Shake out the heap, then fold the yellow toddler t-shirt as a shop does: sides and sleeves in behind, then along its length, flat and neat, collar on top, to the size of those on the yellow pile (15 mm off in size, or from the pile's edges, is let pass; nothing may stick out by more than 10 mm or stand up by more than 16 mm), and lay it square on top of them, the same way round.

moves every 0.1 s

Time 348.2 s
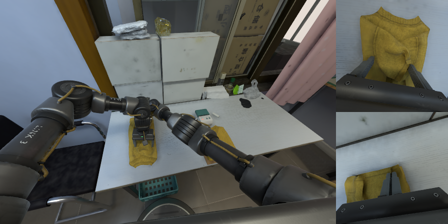C545 R462655392491589545598500519003e519588315 L463656334491599488401490496092e422555322

R499504500
R500503500
hold
hold
hold
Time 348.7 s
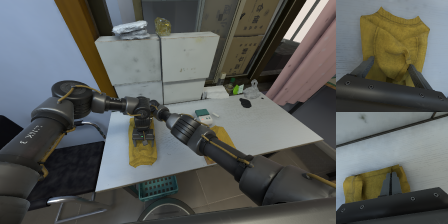C545 R461656392491589545598500519003e518587314 L463656334491599488401490496092e421555322

L500497499502502499500
L500494498504504498500
L501489496506506496500
R500500500 L501487495507507495500e484485498
L501485496508508495500e483486498
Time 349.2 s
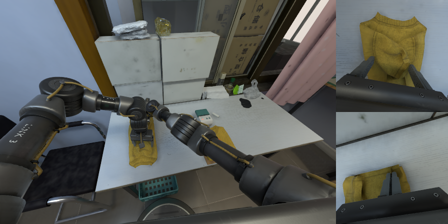C545 R461656392492589545598500519003e518587314 L463651332495600498400496504092e416552322

L499485497508508495503e481487496
R499501500500500501500 L494485498506510495500
R497500500500500503500 L488485499504511496505
R496500499501500504500 L483486498503513496500
R496500498501500504500 L479485497503513496503
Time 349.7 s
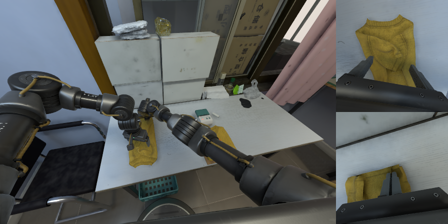C545 R460656392488588546598503519003e519589314 L458644331504600507403502522100e405545319

R495501498501500504500 L476485496503514496500
R495500499501500503510 L476485496503514496500
R495500499501500502506 L476487498502513497500
R496500499500500501512 L477488500501513497500
R497500499 L477489502500514498500
